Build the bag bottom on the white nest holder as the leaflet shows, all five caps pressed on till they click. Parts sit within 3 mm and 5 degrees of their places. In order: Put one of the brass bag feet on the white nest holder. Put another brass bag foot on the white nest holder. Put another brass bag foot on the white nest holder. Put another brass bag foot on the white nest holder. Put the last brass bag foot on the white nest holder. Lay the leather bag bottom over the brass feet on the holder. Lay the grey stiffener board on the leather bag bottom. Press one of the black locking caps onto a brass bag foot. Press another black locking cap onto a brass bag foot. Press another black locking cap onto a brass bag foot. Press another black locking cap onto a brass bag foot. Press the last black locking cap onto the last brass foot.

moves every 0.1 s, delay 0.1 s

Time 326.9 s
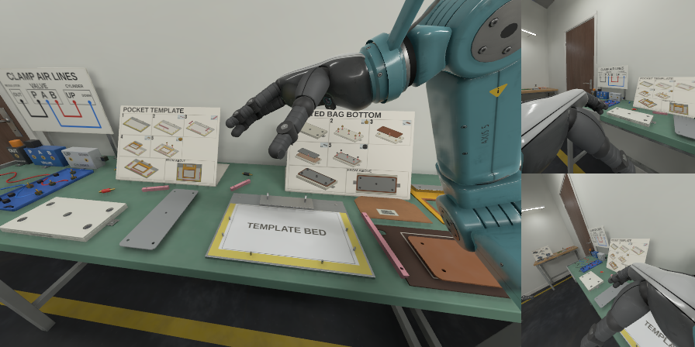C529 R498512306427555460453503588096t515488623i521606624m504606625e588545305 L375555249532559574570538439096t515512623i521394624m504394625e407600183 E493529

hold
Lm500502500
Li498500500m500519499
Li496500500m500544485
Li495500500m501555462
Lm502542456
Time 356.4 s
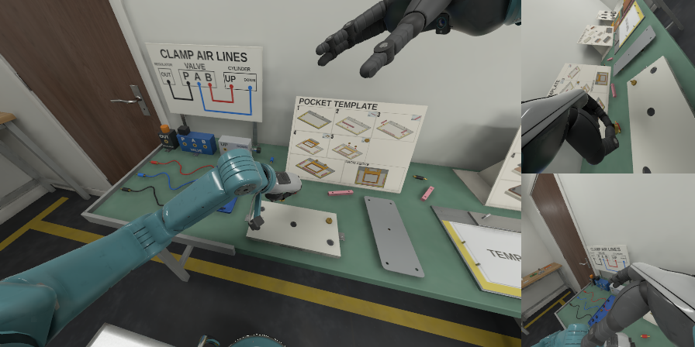C543 R527510321418555486486503599096t515488623i521606624m504606625e609539276 L518596333500594534406512467000t518463606i519448608m507456566e434591300 E513543

L543513470500513500500
L543514471500513500500
L541516472500514500500t501496498i501504498
L536517475500513499500t501495498m500500499
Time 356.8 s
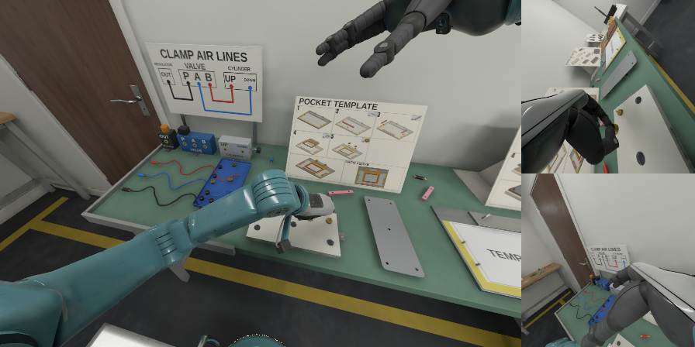C543 R527510321418555486486503599096t515488623i521606624m504606625e609539276 L539603319507594533401512488000t518463606i519448608m507456567e448594297 E513543

L530517479500512499500t501495497i501505497m500500498
L522517484499511499500t501494497m500500497
L515516489499509500500i501506496
L507510495500506500500
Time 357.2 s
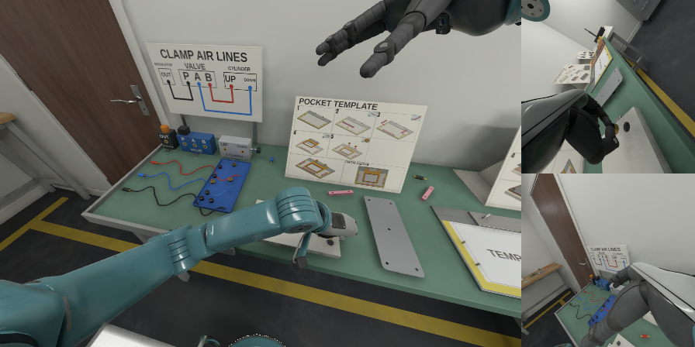C543 R527510321418555486486503599096t515488623i521606624m504606625e609539276 L549610312512594531401512504000t518463606i519448608m507455564e453595295 E513543

Lt501496498i501504498
Lt501497498i501503498
Lm500500502
L500500500i500503498
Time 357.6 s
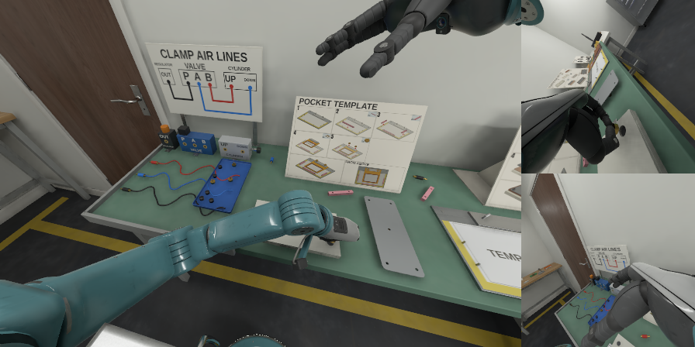C543 R527509321418555486486503599096t515488623i521606624m504606625e609539276 L550611311513594531401512506000t518463606i520448608m507456564e453595295 E513543

L500502500m500500502
L500505500
L500507500
L500507500
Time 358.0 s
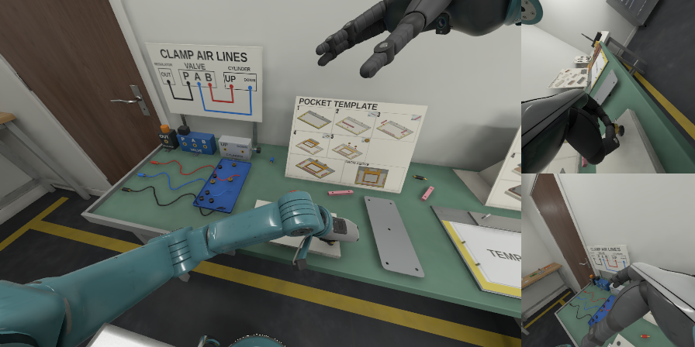C543 R527510321418555486486503599096t515488623i521606624m504606625e609539276 L550612311514594531401512506000t518463606i519448608m507456566e453595295 E513543

L500506500
L500504500
L500503500
L500503501
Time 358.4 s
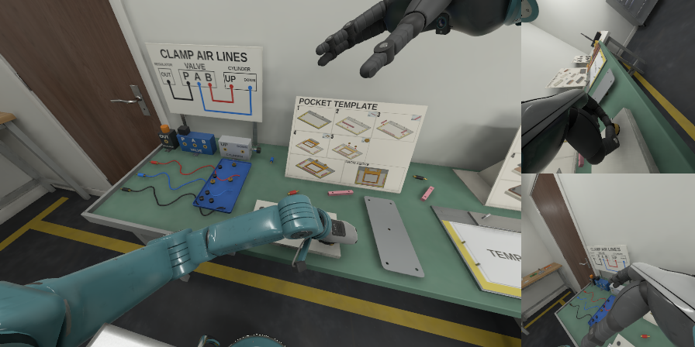C543 R527510321418555486486503599096t515488623i521606624m504606625e609539276 L550615311513594531401512506000t518463606i519448608m507456566e453596294 E513543

hold
L500502500
hold
hold
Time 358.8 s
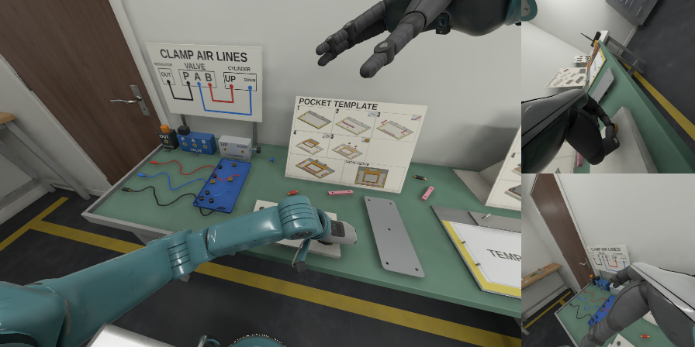C543 R527510321418555486486503599096t515488623i521606624m504606625e609539276 L550615311513594531401512506000t518463606i519448608m507456566e452596294 E513543

hold
Lt500498499i500501499
Lt500500501i500501500
Lt500501500i500499500
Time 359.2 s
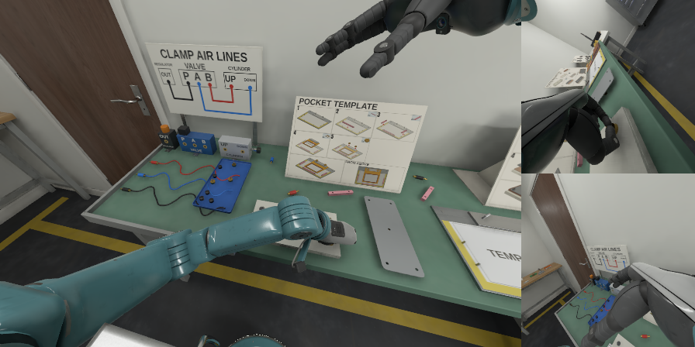C543 R527510321418555486486503599096t515488623i521606624m504606625e609539276 L550615311513594531401512506000t518463606i519448608m507456566e452596294 E513543

Lt500502500i500498500
Lt500503500i500497500
Lt500503500i499497500
Lt500506501i499491500m500500502
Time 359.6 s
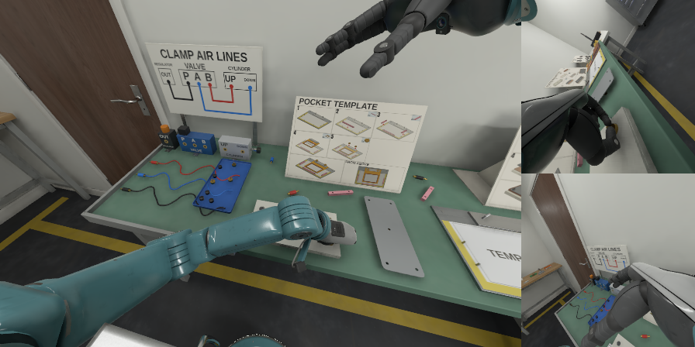C543 R527510321418555486486503599096t515488623i521606624m504606625e609539276 L550616311513594531401512506000t518466606i519445608m507456566e452596294 E513543

Lt500504500
Lt499502500m500502505
Lt500499500m500500506
Lm500500505
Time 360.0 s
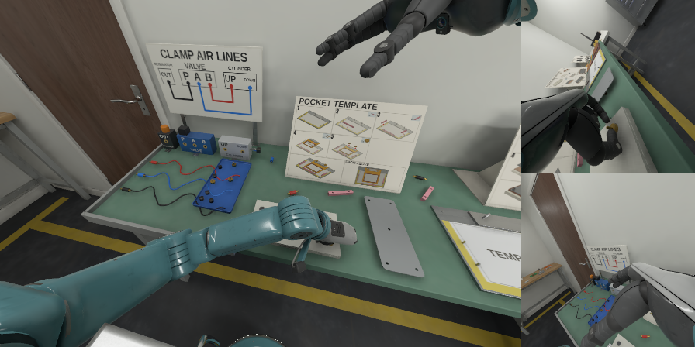C543 R527510321418555486486503599096t515488623i521606624m504606625e609539276 L550616311513594531401512506007t518469607i518437608m507457571e452596294 E513543

Lt500499500m500500503
L499494501
L498483501500498500500
L491476507500495500500
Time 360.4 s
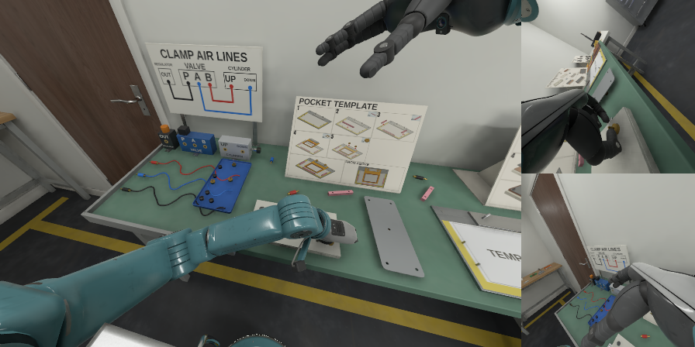C543 R527510321418555486486503599096t515488623i521606624m504606625e609539276 L549612312513594531401512505007t518469607i518437608m507457574e453595295 E513543

L479475517499491500500
L469477526499489500500
L464480530500488500500
L462483531500489500500
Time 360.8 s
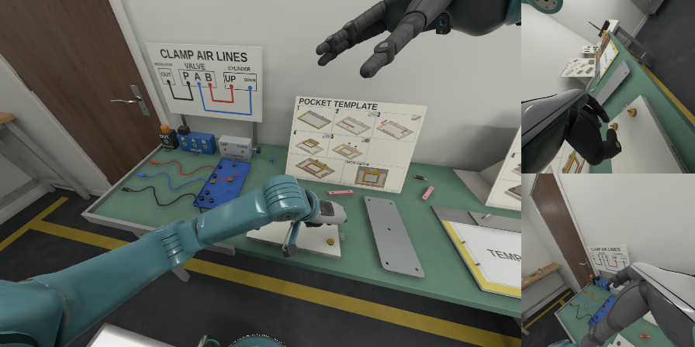C543 R527509321418555486486503599096t515488623i521606624m504606625e609539276 L540603319510594532401513493007t518468607i518437608m507457574e449594297 E513543

L460485531500489500500
L460487532500489501500
L460488533500490501500
L460490533500490500500
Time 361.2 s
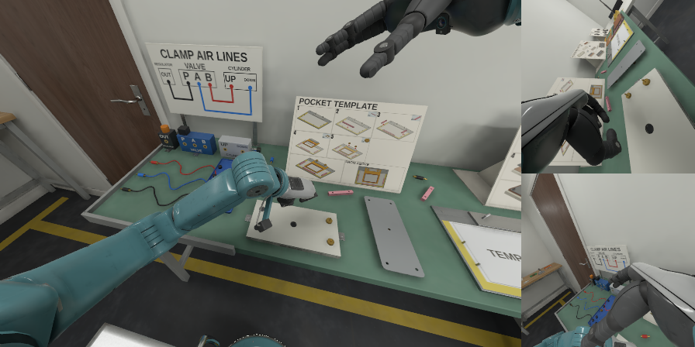C543 R527509321418555486486503599096t515488623i521606624m504606625e609539276 L523597333504594533403512477007t518468607i518437608m507457574e438591301 E513543

L459492533500490500500
L459494533500490501500
L459495534501490501500
L460497533501490500500
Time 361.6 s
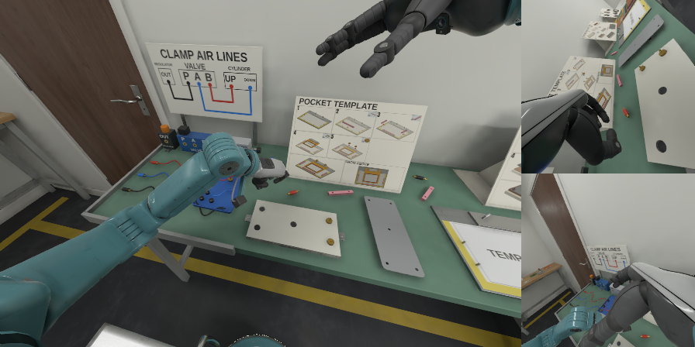C543 R527510321418555486486503599096t515488623i521606624m504606625e609539276 L503594349499594534408512462007t518468607i518437608m507457574e424587302 E513543

L459500533500489500500
L459503533500489500500
L460507533500489500500
L462513532500489501500
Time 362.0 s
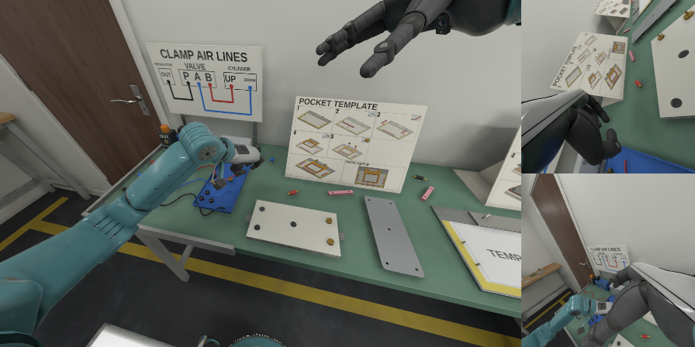C543 R527510321418555486486503599096t515488623i521606624m504606625e609539276 L488594361494594533415513450007t518468607i518437608m507457574e417585301 E513543

L464520530500489501500
L469525525501490500500
L478529518501492500500
L487529510500494500500
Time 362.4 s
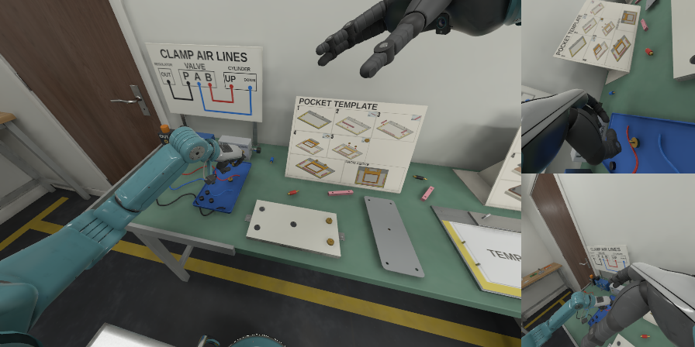C543 R527510321418555486486503599096t515488623i521606624m504606625e609539276 L472605373489594532424512436007t518468607i518437608m507457574e411586297 E513543

L494525505500495500500
L498517502
L500508500
L500502500
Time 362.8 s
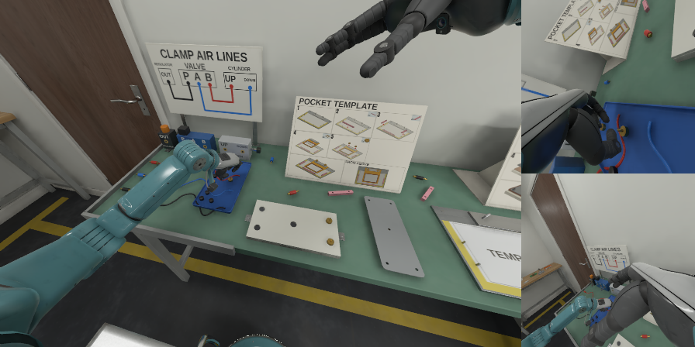C543 R527510321418555486486503599096t515488623i521606624m504606625e609539276 L471612375487594531427512433007t518468607i518437608m507457574e411588294 E513543

hold
hold
L500504500
L500508500500499501500
L500509500
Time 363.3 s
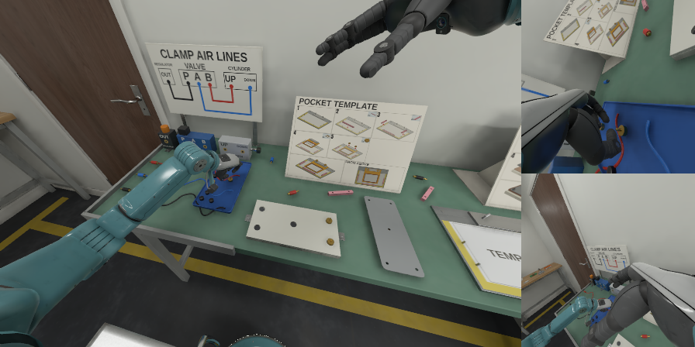C543 R527509321418555486486503599096t515488623i521606624m504606625e609539277 L471613375487594531427512433007t518468607i518437608m507457574e411589294 E513543

L500508500
L500506500
L500505500
L500504500
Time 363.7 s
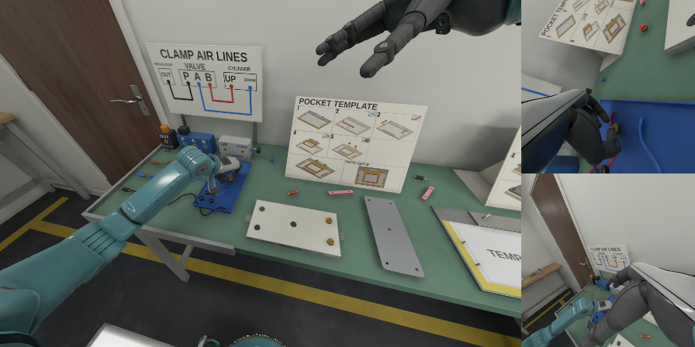C543 R527510321418555486486503599096t515488623i521606624m504606625e609539276 L471616375486594531427512432007t518468607i518437608m507457574e411590293 E513543

L500503500
L500502500
hold
hold
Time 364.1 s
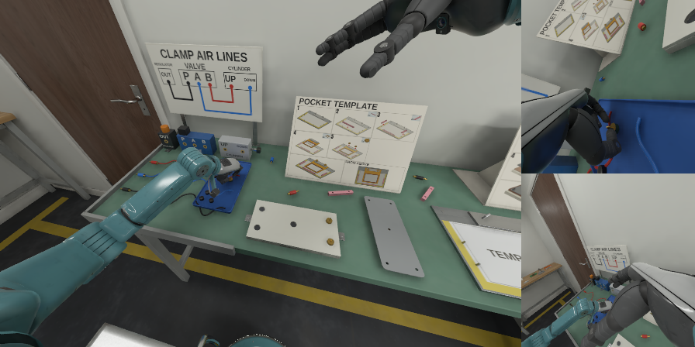C543 R527509321418555486486503599096t515488623i521606624m504606625e609539277 L471618375486594531427512432007t518468606i518437608m507457574e411590293 E513543

Lt500496500i500506500
hold
Li501506500
Lt500498500i501506499
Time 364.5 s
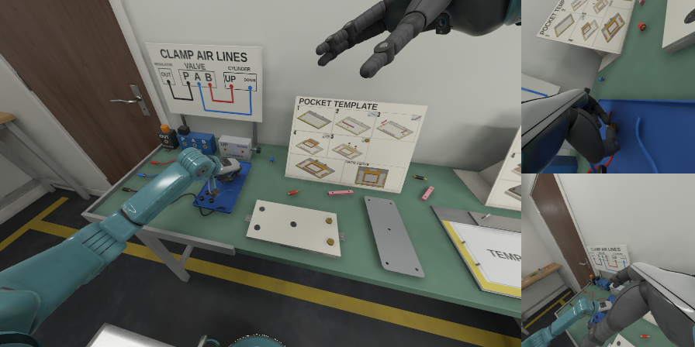C543 R527510321418555486486503599096t515488623i521606624m504606625e609539277 L471618375486594531427512432000t518465606i518442608m507457574e411590293 E513543

Li501506499
Lt500498500i501505499
Lt500502500i500501500
Lt500500499i500501499
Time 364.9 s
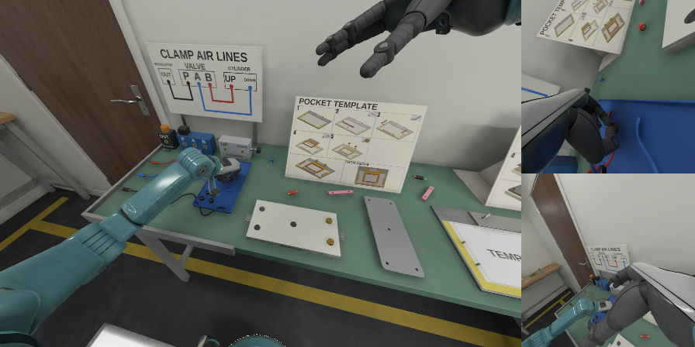C543 R527510321418555486486503599096t515488623i521606624m504606625e609539276 L471618375486594531427512432000t517464606i519447608m507457574e411590293 E513543

Lt500497498i500503498m500500498
Lt501495497i501504497m500500497
Lt501497498i501503498m500500497
Lt500498499i500502499m500500497
